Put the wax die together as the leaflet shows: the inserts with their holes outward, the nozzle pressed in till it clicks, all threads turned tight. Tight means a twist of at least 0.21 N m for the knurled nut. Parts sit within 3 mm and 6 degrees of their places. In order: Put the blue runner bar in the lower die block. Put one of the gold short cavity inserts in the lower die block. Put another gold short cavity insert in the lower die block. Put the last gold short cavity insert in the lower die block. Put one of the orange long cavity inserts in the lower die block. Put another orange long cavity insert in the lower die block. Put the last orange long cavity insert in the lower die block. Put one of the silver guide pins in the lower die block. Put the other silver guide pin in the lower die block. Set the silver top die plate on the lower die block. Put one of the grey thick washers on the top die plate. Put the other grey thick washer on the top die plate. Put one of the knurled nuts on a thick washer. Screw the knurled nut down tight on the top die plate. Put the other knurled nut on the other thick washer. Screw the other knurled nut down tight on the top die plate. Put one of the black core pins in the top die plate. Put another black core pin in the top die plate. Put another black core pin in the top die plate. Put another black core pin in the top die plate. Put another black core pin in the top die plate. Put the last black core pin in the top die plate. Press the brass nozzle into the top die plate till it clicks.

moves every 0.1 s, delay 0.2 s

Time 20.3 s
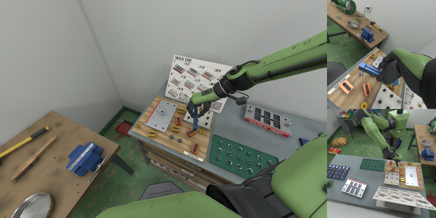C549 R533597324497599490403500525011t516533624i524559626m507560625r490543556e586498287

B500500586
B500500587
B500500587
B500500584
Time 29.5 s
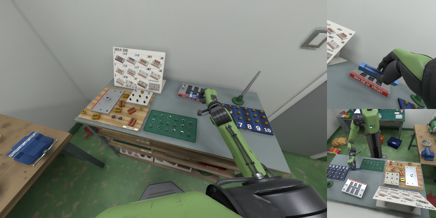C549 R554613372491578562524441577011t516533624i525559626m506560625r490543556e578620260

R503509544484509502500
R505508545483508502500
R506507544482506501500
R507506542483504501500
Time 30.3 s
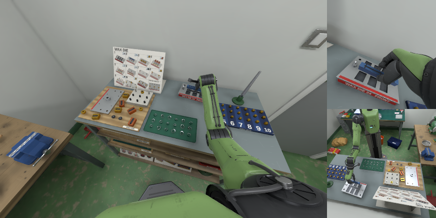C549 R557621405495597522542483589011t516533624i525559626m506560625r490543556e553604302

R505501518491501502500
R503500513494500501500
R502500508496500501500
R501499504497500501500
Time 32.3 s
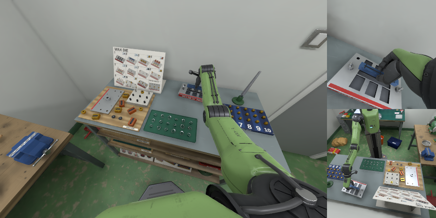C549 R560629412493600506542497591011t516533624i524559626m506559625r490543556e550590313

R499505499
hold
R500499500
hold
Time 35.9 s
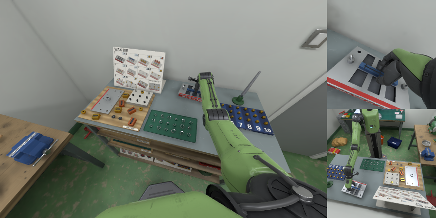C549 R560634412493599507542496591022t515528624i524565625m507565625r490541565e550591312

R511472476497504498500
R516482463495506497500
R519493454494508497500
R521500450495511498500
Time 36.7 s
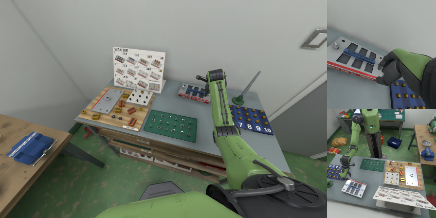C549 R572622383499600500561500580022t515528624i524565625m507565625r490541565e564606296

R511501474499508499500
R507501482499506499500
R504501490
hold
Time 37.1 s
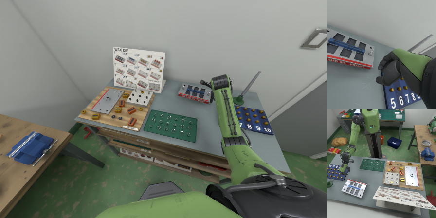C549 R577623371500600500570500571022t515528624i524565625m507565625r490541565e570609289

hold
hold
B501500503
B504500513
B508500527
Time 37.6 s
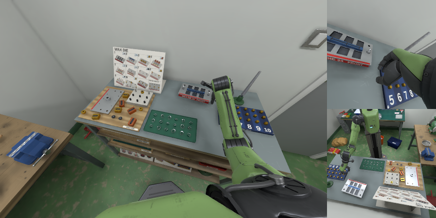C549 R578623370501600500571500571022t515528624i524565625m507565625r490541565e571610288

R498500502 B512500543
R498500502500500500500 B515501556
B518501566
R499500500 B520501573
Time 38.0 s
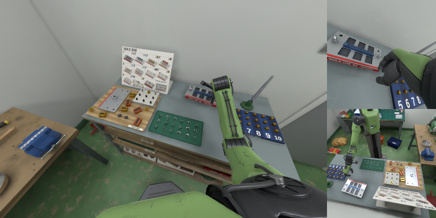C549 R577623371500600500571500571022t515528624i524565625m507565625r490541565e570610289

B521502577
B522502580
B522502578
B520501571
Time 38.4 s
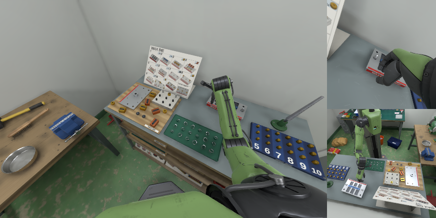C549 R577623371500600500571500571022t515528624i524565625m507565625r490541565e570610288

B518501564
B515501555
B512501544
R500500500 B508501529
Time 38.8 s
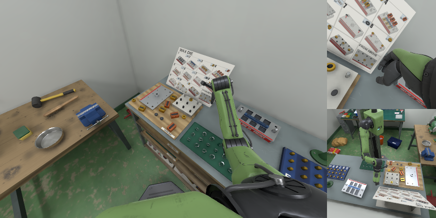C549 R577623370500600500571500571022t515528624i524565625m507565625r490541565e570610288

B504500514
R502499498 B501500510
B500500520
R499500500 B500500538
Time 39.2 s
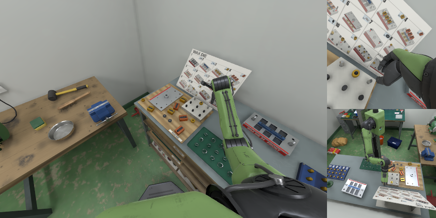C549 R578623370500600500571500571022t515528624i524565625m507565625r490541565e571610288

B500500555
R497500502 B500500566
B500500572
B500500572
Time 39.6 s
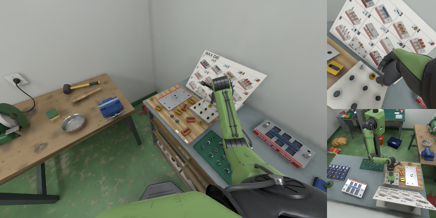C549 R577623370500600500571500571022t515528624i524565625m507565625r490541565e570610288

B500500567
B500500557
B500500543
R501500499 B500500526
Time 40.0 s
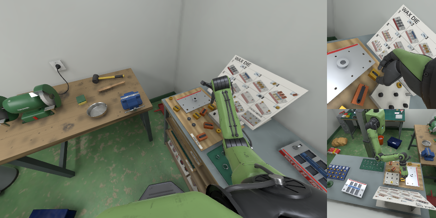C549 R577623370500600500571500571022t515528624i524565625m507565625r490541565e571610288

hold
R501500499
hold
R500500500
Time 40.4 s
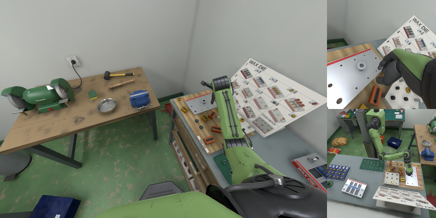C549 R577623370500600500571500571022t515528624i524565625m507565625r490541565e571610288

hold
hold
R506500498500503500500t500493500i500507500m500507500
R514499495500507500500t500490500i500511500m500511500
R523499492500511500500
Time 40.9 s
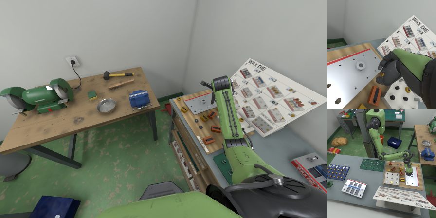C549 R578623370500600500571500570022t515528624i524565625m507565625r490541565e571609288

R529499490500514499500
R531499489500514498500t500498500
R530498490500512497500
R525498491499508497500
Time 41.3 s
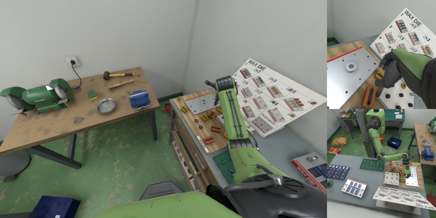C549 R587623367501600500582499558042t515519624i524576625m507576625r490541565e577607286

R518498493499505497500
R510499496
R504499498500501499500
hold
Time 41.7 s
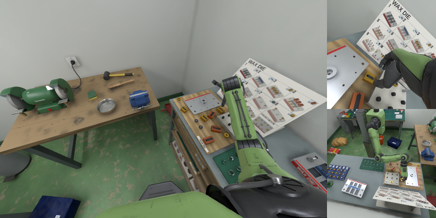C549 R596622364504600499587497549043t515518624i524576625m507576625r490541565e581605285

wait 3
R499500500
hold
hold
R498509503500500501500t500499500
R496518506500499502500
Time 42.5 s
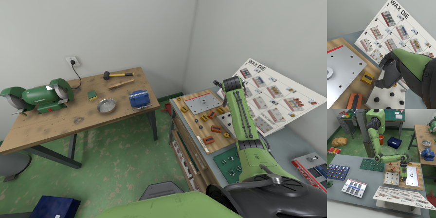C549 R597622363505600499587496549043t515518624i524576625m507576625r490541565e582605284

R496525508501499503500
R496526508501499503500
R497522505
R499516502
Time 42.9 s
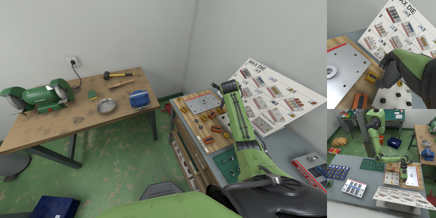C549 R595631366501600499587499550044t515517624i524576625m507576625r490541565e579608284

R500508500
hold
hold
hold
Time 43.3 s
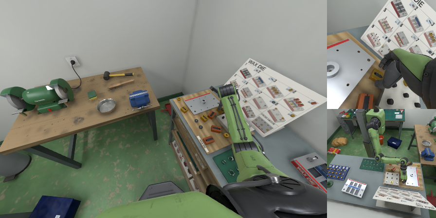C549 R595635367500600500587500550044t515517624i524576625m507576625r490541565e578609283

hold
R500505500500500500500
R500509500
R500511500
R500509500500500500500
R499506500
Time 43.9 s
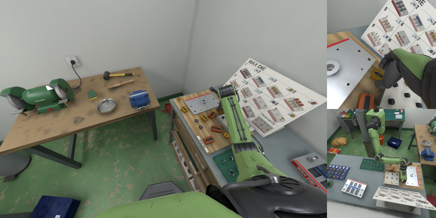C549 R595637367500600500586500550044t515517624i524576625m507576625r490541565e578609282

hold
R500500500500500500500
R500500500
Rt500505500i500496500m500496500
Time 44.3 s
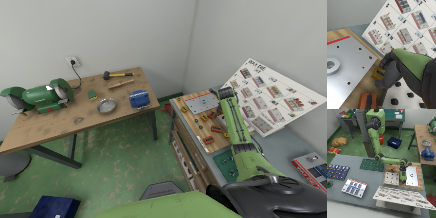C549 R595639367500600500586500550044t515517624i524576625m507576625r490541565e578610282

Rm500495500
Rt500505500i500496500m500495500
Rt500505500i500496500m500495500
Rt500504500i500496500m500495500
Rt500505500i500496500m500498500
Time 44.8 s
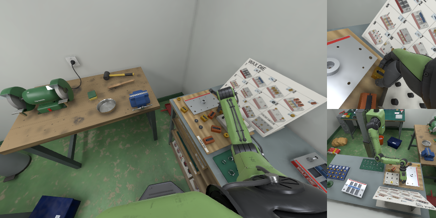C549 R595639367500600500586500550033t515523625i524571625m507571625r490541565e578610282

Rt500503499i499500500m500498499
Rt501511497i499497499m499495498r500500499
Rt502518495i499493498m499491497r500500497
Rt502520494i499491498m499490496
Ri499491498r500500497
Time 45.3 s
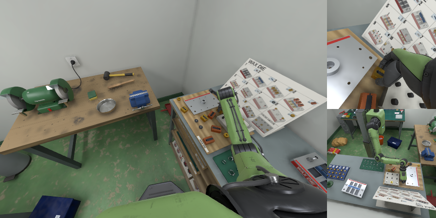C549 R595639367500600500586501550030t515525624i523570625m506569625r490541565e578610282

Rt501519495m500490497r500500497
Ri499491498
Rr500501497
hold
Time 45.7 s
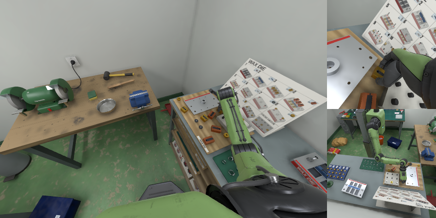C549 R595640367500600500586500550029t515525624i523569625m506569625r490541561e578610282

R500498500
R500493500r500501497
R500485501501500499500
R501478501504499497500
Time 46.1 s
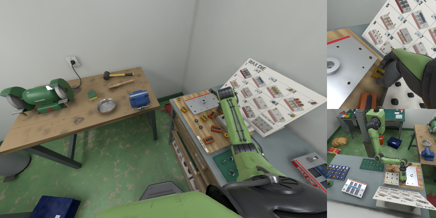C549 R595639367500600500586500550029t515525624i523569625m506569625r490542559e578610282

R502476501507497496500
R503480500510494494500
R503484501513491493500
R502487500514489492500
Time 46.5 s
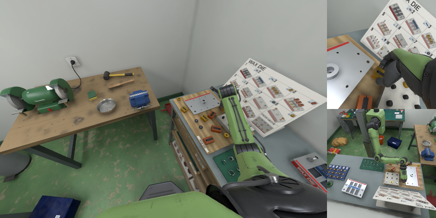C549 R596631367504600506585493552029t515525624i523569625m506569625r490542556e581609279

R501488500514488492500
R501489499513488493500
R501489499512487493500
R501489498511486492500
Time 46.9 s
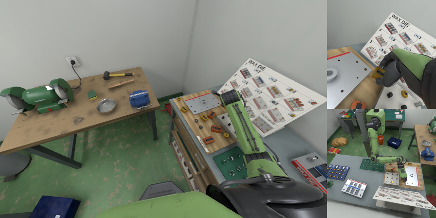C549 R597626368513596526574473562029t515525624i523569625m506569625r490542556e590608269

R501489498510485492500
R502489499509484492500
R503490499507484492500
R503491500506483492500
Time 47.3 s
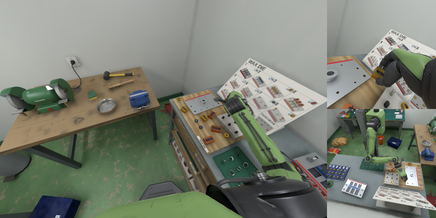C549 R598622368516589543557456570029t515525624i523569625m506569625r490542556e600601259

R504491500505483493500
R504491500503482493500t500519494r500501500
R504491500502482493500
R503491501500482493500
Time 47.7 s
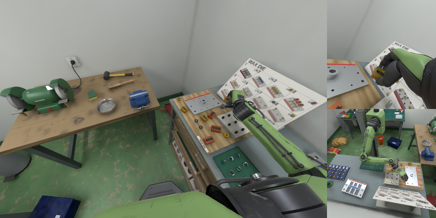C549 R600618369514583553534445577029t515525624i523569625m506569625r490542556e610587253

R503491502499482493500
R502490502498481494500
R502490502497481494500
R502489501497482495500
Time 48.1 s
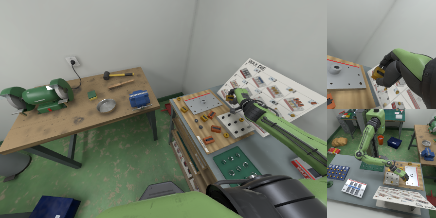C549 R601614369508582556507443582029t514525624i523569625m506569625r490543556e617570253

R502488501496482495500
R502487501495482495500
R502486500493482495500
R502485500493483495500
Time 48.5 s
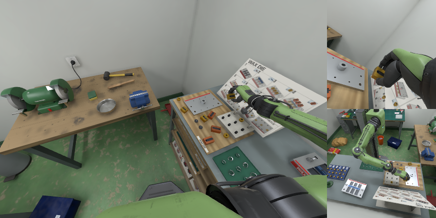C549 R602611370500585553481448583029t514525624i523569625m506569625r490543556e619555258

R503484499492483495500
R503484497491483495500
R504482497490483495500
R504481496490484495500
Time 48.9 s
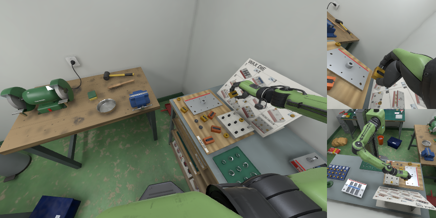C549 R603605369494590543458459581029t514525624i523569625m506569625r490543556e617539265

R505480495489484495500t502519495
R506479494488485495500
R506477493488486495500
R505477492487487496500
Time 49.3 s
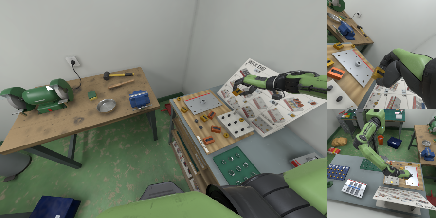C549 R605598366492596527437474574029t514525624i523569625m506569625r490543556e611527274

R505477491487487496500
R503479492489489496500
R501482494491491497500
R500486495493494498500
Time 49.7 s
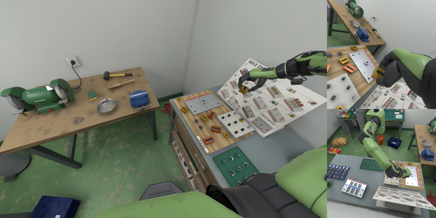C549 R607589362495600508423491564029t514525624i523569625m506569625r490543556e604521283

R500490496495496498500
R499494498497498499500
hold
hold
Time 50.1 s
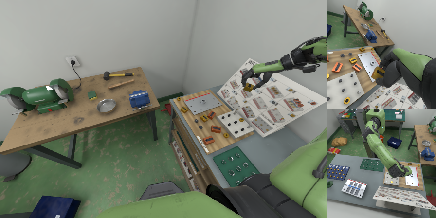C549 R608584360497600499418498558029t514525624i523569625m506569625r490543556e601519287

hold
B500500497
B500500489
B500500475
R501499499 B500500461
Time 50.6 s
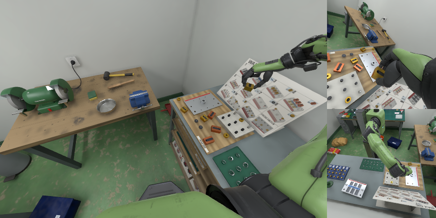C549 R607584360498600499418499558029t514525624i523569625m506569625r490543556e601519287

R502499498 B500500448
R502499498 B500500439
R501499498 B500500430
B500500424
